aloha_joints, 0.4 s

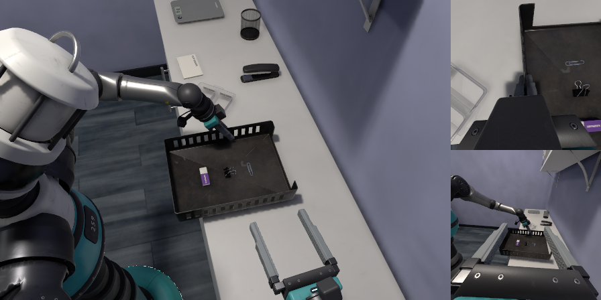R joints 39 35 -9 92 -57 88 -52, 409 -93 367, -7 99 -9, 100 7 -5, 80. L joints 7 62 -20 101 -128 56 -159, 437 363 46, 50 -3 -87, -2 -100 3, 3. Torso joints 212. Camera 256 -328 946, 14 57 -81, 97 -24 0
[0.116, 1.084, -0.340, 1.757, -2.240, 0.975, -2.774, 0.04, 0.673, 0.608, -0.154, 1.604, -0.993, 1.539, -0.907, 1.00, 0.212]

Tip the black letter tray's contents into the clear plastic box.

[0.128, 1.145, -0.280, 1.838, -2.170, 1.059, -2.750, 0.00, 0.673, 0.608, -0.154, 1.604, -0.993, 1.539, -0.906, 1.00, 0.212]
